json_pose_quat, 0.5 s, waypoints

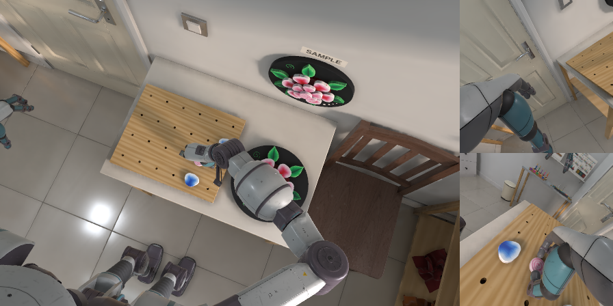R 522 -55 25, 0 0 -100, 1 100 0, 20, tips 24 30 134, 25 85 135, 9 54 87. L 379 521 235, 1 0 -100, -100 0 -1, 119, tips 22 14 152, 30 -130 154, 6 -130 154. Base. Camera 288 -267 1412, 21 8 -97, 36 -93 0
{"right": {"position": [0.522, -0.055, 0.025], "rotation": [0.001, -0.005, -1.000, 0.002], "gripper": 0.020, "thumb": [0.024, 0.030, 0.134], "index": [0.025, 0.085, 0.135], "middle": [0.009, 0.054, 0.087]}, "left": {"position": [0.379, 0.521, 0.235], "rotation": [0.004, -0.707, 0.707, -0.001], "gripper": 0.119, "thumb": [0.022, 0.014, 0.152], "index": [0.030, -0.130, 0.154], "middle": [0.006, -0.130, 0.154]}, "base": [0.000, 0.000, 0.000]}

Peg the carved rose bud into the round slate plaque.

{"right": {"position": [0.525, -0.076, 0.068], "rotation": [0.004, -0.061, -0.998, -0.001], "gripper": 0.005, "thumb": [0.025, 0.036, 0.131], "index": [0.026, 0.077, 0.133], "middle": [0.009, 0.054, 0.081]}}
